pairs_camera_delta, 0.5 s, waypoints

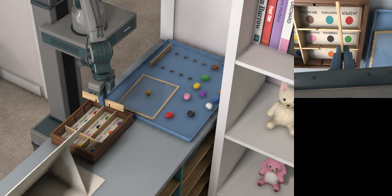R -161 13 1794, -2 75 66, 44 -59 68, 3. Base. Camera 1291, 0 -76 -65

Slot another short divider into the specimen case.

position x=-36 y=+48 z=-29 rotation rx=+0.0 ry=+4.1 rz=+3.5 grip=-3 | base forward=+0 left=+0 turn_left=+0.1
